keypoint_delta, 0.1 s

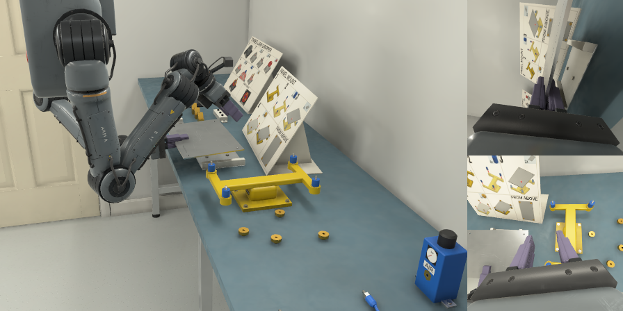R 7 457 1343, 59 74 33, 49 0 -87, 46. L -152 626 1551, 95 -5 32, 4 100 2, 9. Base. Camera 708, 1 40 92, 100 -2 0

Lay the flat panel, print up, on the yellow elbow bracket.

R500500500 L504469494503486493503503493 B500500500
